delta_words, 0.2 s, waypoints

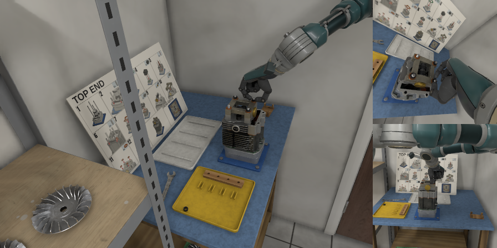R 172 440 740, -3 100 4, -72 -4 69, 5, tips 16 32 107, 19 59 109, 6 45 63, -10 43 56, -22 41 51. Base. Camera 1443, -6 57 82, 99 10 0

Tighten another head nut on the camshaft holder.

R right 0 tipaway 0 open 4t500496500i499504500m500500501r500499501l501499501 B500500500
